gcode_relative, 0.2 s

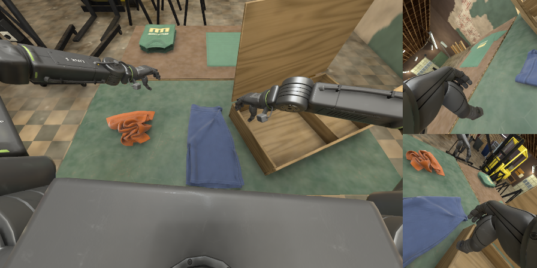R 446 -139 255, 0 0 -100, 79 61 0, 53, tips 12 6 104, 18 72 105, 4 71 105, -11 72 102, -23 74 92. L 622 267 225, 22 -12 -97, -86 45 -25, 53, tips 12 -6 104, 18 -72 105, 4 -72 105, -10 -72 102, -23 -74 92. Base. Head 4 62. Camera 122 4 682, 46 3 -89, 7 -100 0

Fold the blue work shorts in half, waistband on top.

T1 G91 G1 X-0.7 Y0.2 Z0.4 A0.0 B0.0 C0.0 S52.8
T2 G91 G1 X-0.6 Y0.2 Z0.4 A0.0 B0.0 C0.0 S53.7
M100 (base) 8.8 -2.6 2.1
